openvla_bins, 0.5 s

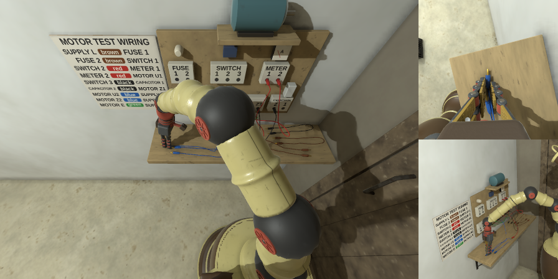R -218 23 873, -16 61 78, 19 -75 63, 12. Base. Camera 742, 0 -59 -81

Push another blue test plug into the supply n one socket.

130 117 115 128 134 133 1 128 128 128
